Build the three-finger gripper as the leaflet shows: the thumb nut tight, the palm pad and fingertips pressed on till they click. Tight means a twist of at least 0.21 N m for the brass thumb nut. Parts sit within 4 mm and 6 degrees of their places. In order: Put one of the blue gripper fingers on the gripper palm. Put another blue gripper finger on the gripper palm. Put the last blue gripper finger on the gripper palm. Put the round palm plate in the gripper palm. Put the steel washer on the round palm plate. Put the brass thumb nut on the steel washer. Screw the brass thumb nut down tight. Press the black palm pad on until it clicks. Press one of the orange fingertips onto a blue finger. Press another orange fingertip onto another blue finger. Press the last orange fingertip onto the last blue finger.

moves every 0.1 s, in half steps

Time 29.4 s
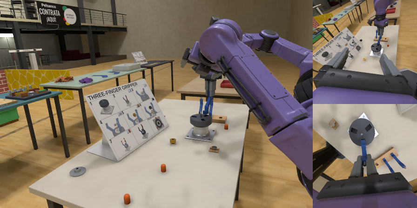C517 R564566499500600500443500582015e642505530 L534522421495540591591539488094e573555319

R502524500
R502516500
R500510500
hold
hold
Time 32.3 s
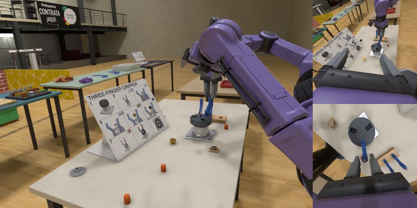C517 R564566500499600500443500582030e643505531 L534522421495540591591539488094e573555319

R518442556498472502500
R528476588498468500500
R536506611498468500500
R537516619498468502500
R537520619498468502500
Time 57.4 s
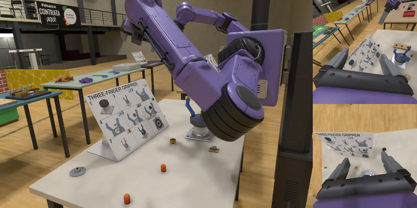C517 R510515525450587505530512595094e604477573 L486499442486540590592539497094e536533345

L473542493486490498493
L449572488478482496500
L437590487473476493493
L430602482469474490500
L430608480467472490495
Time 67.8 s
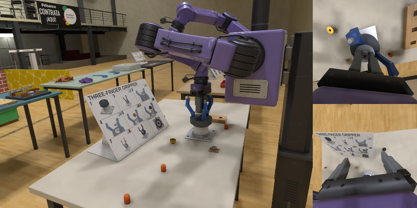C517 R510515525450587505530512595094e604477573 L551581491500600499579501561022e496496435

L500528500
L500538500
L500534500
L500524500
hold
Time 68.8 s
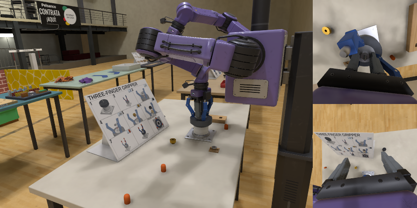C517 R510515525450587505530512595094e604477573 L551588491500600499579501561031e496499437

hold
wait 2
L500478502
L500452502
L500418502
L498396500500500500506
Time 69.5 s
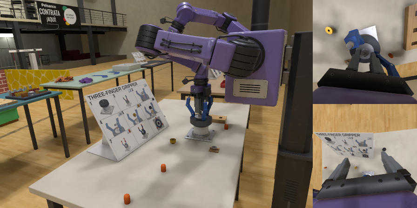C517 R510515525450587505530512595094e604477572 L551581491500600499579500561031e496496435

L478388502504500502500
L453394503509500507519
L421412505517500512500
L397434507522502517513
L378452509526500521500
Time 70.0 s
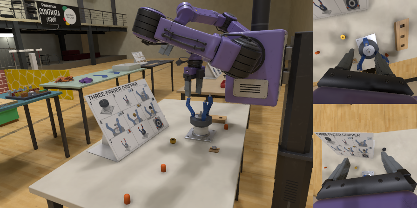C517 R510515526450587505530512595094e604477573 L539560492494599508580500561063e496485420

L370466510528500523513
L368472511528500523500
L368474511528500523512
L368476509528500523500
L374476508528500523506
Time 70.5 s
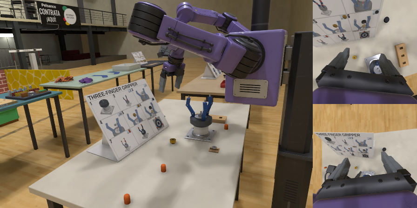C517 R510515525450587505530512595094e604477573 L511553494478593529580500560088e496486401

L395480506522500519500
L421486505517498514500
L453492505509498509500
hold
L496498502502500502500
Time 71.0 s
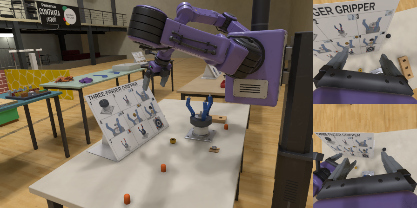C517 R510515525450587505530512595094e604477573 L495550495469587539579501561094e496489393

hold
hold
B499500501
B491500511
B476499528
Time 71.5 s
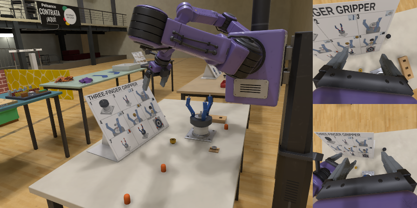C517 R509515524450587504529512595094e604477572 L495550494469587539579501562094e498489390

L505498494 B461498545
R510492485 L510494487 B451498554
B449498556
L504496496 B454498552
B466499540
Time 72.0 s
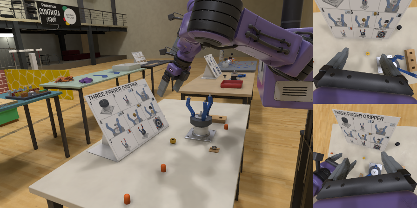C517 R519514494450586496512512599094e602477558 L510550462462586533567501574094e533489359

L491504509 B482499520
R491506509 L491506509
hold
hold
L502498500
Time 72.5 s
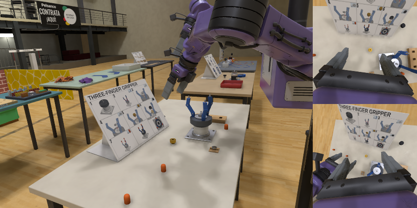C517 R522515488451587493507512599094e603477555 L514550455461587531563501578094e540489355

R506496497
hold
hold
L498502502
hold
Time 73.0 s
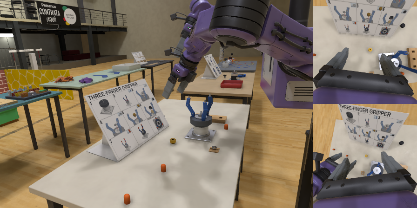C517 R522515487450587493507512599094e603477555 L515550455461587531563501578094e540489355

hold
R502506520502502500500 L516516498496498496495
R501514548504504500500 L532538498493494491486
R499524584508506499500 L555566496488492485500
R498530610510508499500 L571584496484488480491
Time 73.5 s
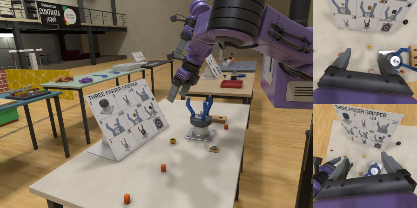C517 R522517494450587496509510599094e606478558 L520556454464589527561501579080e539489357

R500534625510510499500 L581596495483486476500
R500536629512512499500 L585600493483486474490
R500536629512512499500 L587602492483486474500
R500538629512512497500 L589602492485486474491
R500536629512510497500 L589602492485486472500
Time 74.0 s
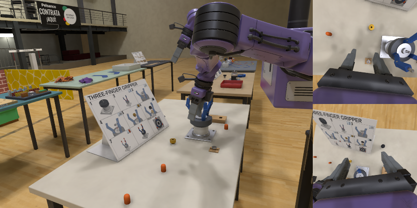C517 R522523519451587506516502599094e617485567 L536575453478597513553501585052e532495369

R500536623512510497500 L587600494485486472491
R501528603510508499500 L585600493485486472500
R500522576508508499500 L581596495487488474500
R499512542 L559582496492490481500
L537562496
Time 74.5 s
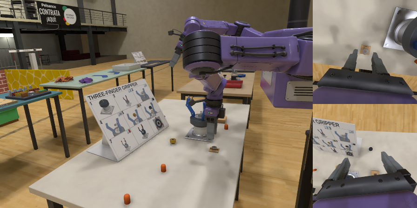C517 R522530542453587515522495597094e623489570 L555598452498600500544501590043e528508381

R500500504 L514538498498498496500
hold
L502504500
hold
hold
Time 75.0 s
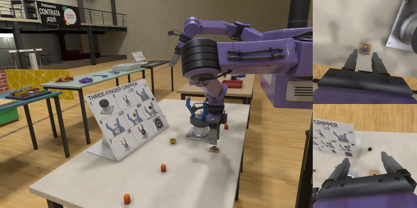C517 R522530543453587516523495597094e623489571 L557603452500600500543500590043e528511383

hold
hold
L500516500
L500532500502500500500
L500540500
L498536500
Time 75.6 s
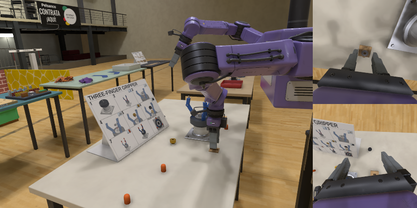C517 R522530543453587516523495597094e623489570 L557608452500600500543500590043e528513383

L500524500
L500516500
hold
hold
hold
L500500500500500500460
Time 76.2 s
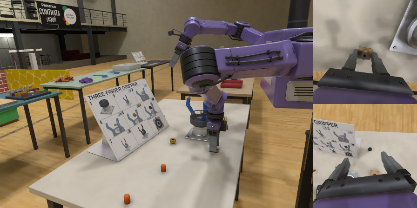C517 R522530543453587516523495597094e623489570 L557611452500600501543500590043e528516384

L500500500500500500460
L500500500500500500461
hold
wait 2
L500476498
L500450498
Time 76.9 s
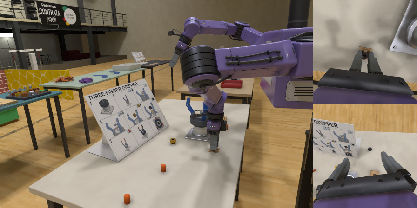C517 R522530543453587516523495597094e623489570 L557610452500600501543500590021e528515384

L500414500
L500392500
L500376502
L499372506498498500500
L498372520498494498500
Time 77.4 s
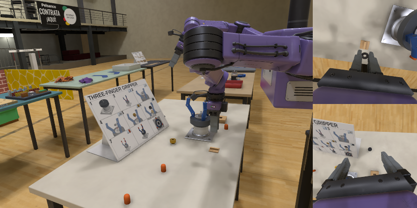C517 R522530543453587516523495597094e623489570 L557588452499600501543499590021e529502378

L498376536498490498500
L496384558500486498500
L493396578500482500500
L489410595500478500500
L490426608500472500500
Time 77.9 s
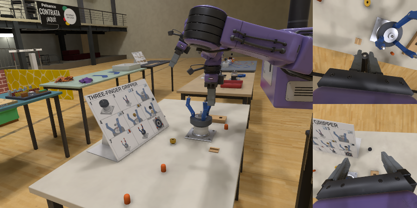C517 R522530543453587516523494597094e623489570 L556563465500600500533500595021e531491386

L489448616500468500500
L489474616500464500500
L489516601502460500500
L491554580502458500500
L494588550502462500500
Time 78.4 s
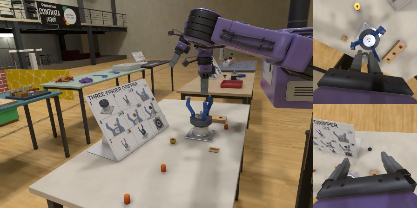C517 R522530543453587516523495597094e623489570 L554560487500600499506501600021e534492407

L495600526502468500500
L499592510502476500500
L500574502502484500500
L500546500
hold
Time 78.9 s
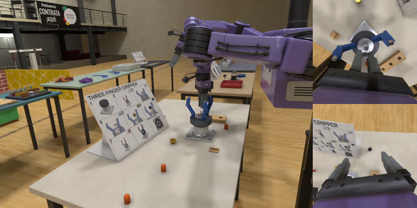C517 R522530543453587516523495597094e623489570 L553578491500600500488500599021e533502412

hold
hold
L500500500500498500500
hold
hold
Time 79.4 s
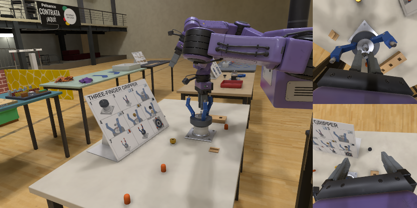C517 R522530543453587516523495597094e623489570 L553579491500600500487500599021e533503412

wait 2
L492508497500500502500
L486516496
L486520496
L492518499
L496516500
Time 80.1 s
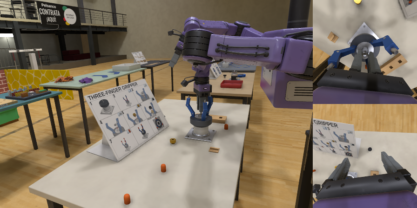C517 R522530543453587516523495597094e623489570 L551581491499600500487500599021e533504412

L500514500
L500510500
hold
hold
hold
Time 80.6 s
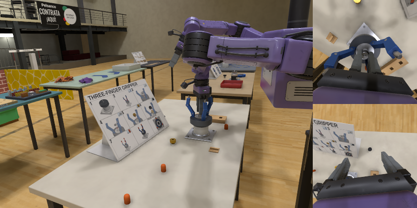C517 R522530543453587516523495597094e623489570 L551583491499600500487500599021e533505412

L500508500
L500516498
L500516498
hold
hold
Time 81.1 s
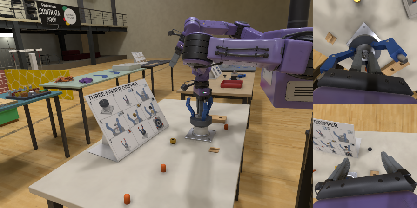C517 R522530543453587516523495597094e623489570 L551586491499600500487500599021e533506412

hold
L500500500500500500510
L500500500500500500509
hold
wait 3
L500476500
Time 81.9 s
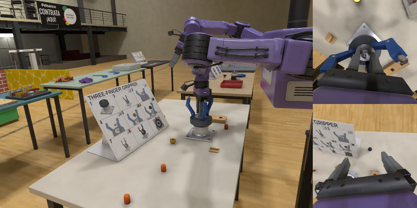C517 R522530543453587516523495597094e623489570 L551586491499600500487500599030e533506412

L500448500500496500500
L500412500500484500500
L496392498500472500504
L475398487500462500500
L451422474500458500508
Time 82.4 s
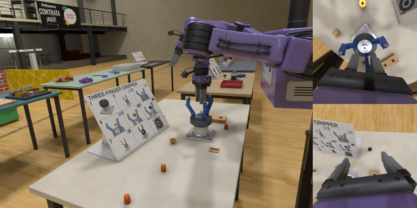C517 R522530543453587516523495597094e623489570 L550569490499600500474499597034e533498409

L420462459500456500500
L399496448500456500505
L390526443498458500500
L392544444500460500504
L401564449500460500500
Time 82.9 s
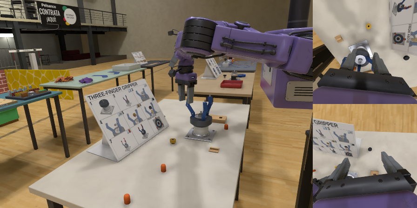C517 R522530543453587516522495597094e623489571 L529567480499600500445500583048e530498397

L414578456500460500500
L433594466500460500500
L450602476500462500500
L470608485500464500500
L485608492500466502500
